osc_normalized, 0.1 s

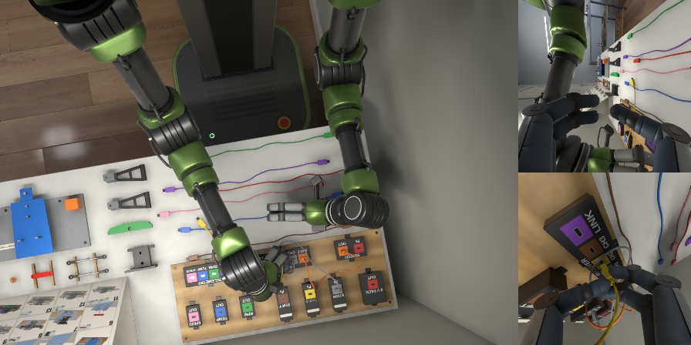R 598 23 51, -14 52 -84, -89 31 34, 0, tips 0 -2 126, 12 14 134, -12 -3 126. L 465 4 155, -16 -96 -25, 9 24 -97, 13, tips 0 16 130, 12 -15 131, -12 -14 130. Base. Camera 461 -22 1401, -7 2 -100, 18 98 0

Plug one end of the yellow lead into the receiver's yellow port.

[-0.001, 0.000, -0.003, 0.000, 0.000, 0.000, 1.00, 0.000, 0.000, 0.000, 0.000, 0.000, 0.000, 0.000, 0.000, 0.000, 0.000, 0.000, 0.000, 0.000, 0.000, 0.000, 0.78, 0.000, 0.000, 0.000, 0.000, 0.000, 0.000, 0.000, 0.000, 0.000, 0.000, 0.000, 0.000]
